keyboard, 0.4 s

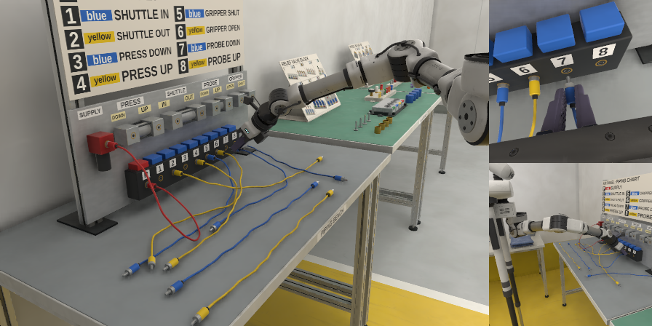R -35 403 1305, -60 71 38, 53 0 84, 13. Base. Camera 488, -1 33 94, 100 3 0

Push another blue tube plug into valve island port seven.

> a4 f1 w2 x13
